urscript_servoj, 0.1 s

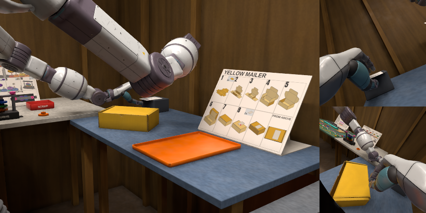R joints 63 18 -24 66 79 -95 -58, 772 -99 179, -18 19 -97, 10 98 17, 0, tips 21 48 154, 30 65 155, 6 64 155. L joints 72 27 -87 51 66 32 14, 966 104 85, 68 -50 -54, -52 18 -83, 34, tips 22 -31 154, 30 -85 155, 6 -85 154. Torso joints 529. Base. Camera -427 -907 362, 83 53 -19, 54 -84 0
servoj([1.0997, 0.3111, -0.4238, 1.1581, 1.3723, -1.6577, -1.0039]) # right
rq_move(255) # right
set_thumb([0.021, 0.048, 0.154]) # right
set_index([0.030, 0.065, 0.155]) # right
set_middle([0.006, 0.064, 0.155]) # right
servoj([1.2601, 0.4721, -1.5178, 0.8838, 1.1602, 0.5627, 0.2506]) # left
rq_move(182) # left
set_thumb([0.022, -0.031, 0.154]) # left
set_index([0.030, -0.085, 0.155]) # left
set_middle([0.006, -0.085, 0.154]) # left
set_torso([0.529])
set_base([0.000, 0.000, 0.0000])

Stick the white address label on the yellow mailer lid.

servoj([1.0994, 0.3112, -0.4238, 1.1590, 1.3724, -1.6578, -1.0033]) # right
set_thumb([0.022, 0.059, 0.150]) # right
set_index([0.030, 0.057, 0.152]) # right
set_middle([0.006, 0.061, 0.153]) # right
servoj([1.2595, 0.4726, -1.5170, 0.8853, 1.1608, 0.5626, 0.2490]) # left
rq_move(205) # left
set_thumb([0.022, -0.037, 0.154]) # left
set_index([0.030, -0.079, 0.155]) # left
set_middle([0.006, -0.080, 0.154]) # left
